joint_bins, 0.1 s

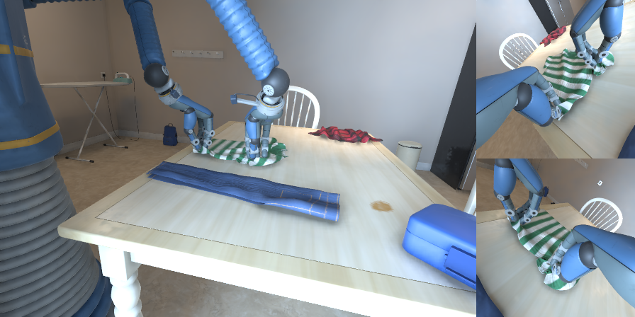R joints 103 6 -9 65 -110 48 55, 791 -271 34, 2 5 -100, 45 89 6, 0, tips 27 75 193, 36 91 199, 8 85 196, -22 87 194. L joints 105 -12 39 93 60 58 -44, 655 -81 35, 6 1 -100, -98 -20 -6, 0, tips 30 -69 193, 37 -95 200, 7 -94 199, -22 -90 194. Torso joints 304. Camera 257 -1018 325, 50 80 -32, 85 -52 5

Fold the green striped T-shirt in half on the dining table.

131 128 127 131 128 129 128 0 128 128 128 128 128 128 128 128 128 128 128 128 131 129 129 130 130 128 127 0 128 127 128 128 130 128 128 128 128 128 128 128 128
